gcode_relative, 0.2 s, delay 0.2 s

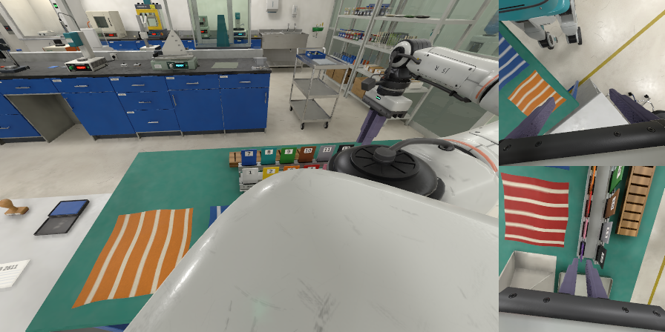R -1 -707 208, 0 0 -100, 54 -84 0, 18. L 406 172 338, 0 0 -100, 0 100 0, 128. Base. Head -62 42. Camera 109 -74 550, 35 -66 -67, -88 -47 0

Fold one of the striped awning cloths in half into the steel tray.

T1 G91 G1 X5.2 Y-0.2 Z0.0 A0.0 B0.0 C0.4 S17.9
T2 G91 G1 X0.6 Y-1.2 Z0.0
M100 (base) 0.0 0.0 -0.6
